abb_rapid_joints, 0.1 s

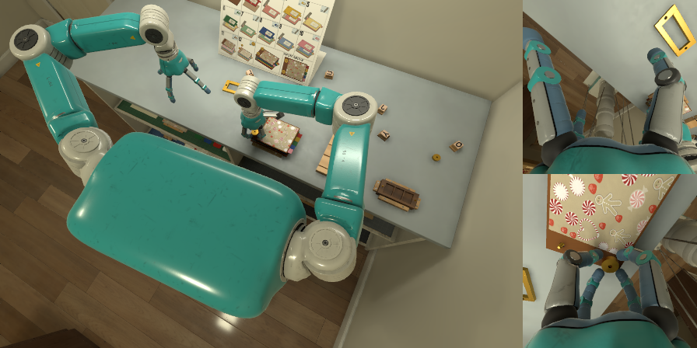R joints 88 16 -83 90 85 -80 -62, 378 39 50, -1 0 -100, -89 45 1, 30, tips 0 -22 124, 22 0 123, 0 22 123, -21 0 123. L joints 77 76 -63 120 -81 91 56, 397 289 179, 0 0 -100, 100 -8 0, 124, tips 0 69 123, 94 0 110, 0 -69 123, -96 0 108. Torso joints 413. Base. Camera -12 -202 845, 29 19 -94, 38 -92 -6
T_ROB_R: MoveAbsJ [87.6,15.9,-83.1,90.5,85.5,-79.8,-61.5], vmax, fine, tool0;
T_ROB_R: g_MoveTo 30.4;
T_ROB_R: Set_thumb [0.0,-22.1,123.6];
T_ROB_R: Set_index [21.7,0.0,123.3];
T_ROB_R: Set_middle [0.0,21.7,123.1];
T_ROB_R: Set_ring [-21.3,0.0,123.4];
T_ROB_L: MoveAbsJ [76.9,75.8,-63.3,119.9,-81.4,90.6,56.4], vmax, fine, tool0;
T_ROB_L: g_MoveTo 124.1;
T_ROB_L: Set_thumb [0.0,68.8,123.4];
T_ROB_L: Set_index [94.5,0.0,110.1];
T_ROB_L: Set_middle [0.0,-68.7,123.3];
T_ROB_L: Set_ring [-96.0,0.0,108.5];
Set_torso [413.1];
Set_base [0.0,0.0,0.0];

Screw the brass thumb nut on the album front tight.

T_ROB_R: MoveAbsJ [87.7,15.8,-83.3,90.3,85.6,-79.7,-78.6], vmax, fine, tool0;
T_ROB_R: g_MoveTo 20.3;
T_ROB_R: Set_thumb [0.0,-16.1,123.6];
T_ROB_R: Set_index [16.7,0.0,123.3];
T_ROB_R: Set_middle [0.0,16.7,123.1];
T_ROB_R: Set_ring [-15.3,0.0,123.4];
T_ROB_L: g_MoveTo 123.5;
T_ROB_L: Set_thumb [0.0,69.1,123.4];
T_ROB_L: Set_index [96.1,0.0,108.6];
T_ROB_L: Set_middle [0.0,-68.6,123.4];
T_ROB_L: Set_ring [-95.7,0.0,108.9];
